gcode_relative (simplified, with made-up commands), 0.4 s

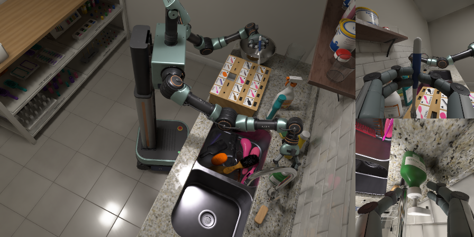R 655 -560 1040, 2 -57 -82, 100 4 -1, 51, tips 0 -35 146, 12 32 147, -12 34 147. L 578 133 1206, 5 -97 23, -97 -10 -21, 7, tips 0 14 129, 12 -10 130, -12 -9 130. Base. Camera 101 -1054 2193, 1 55 -84, 100 4 4

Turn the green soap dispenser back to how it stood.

T1 G91 G1 X0.1 Y2.4 Z3.6 A0.0 B0.0 C0.0 S53.9
T2 G91 G1 X0.0 Y0.0 Z0.0 A0.0 B0.0 C0.0 S0.0
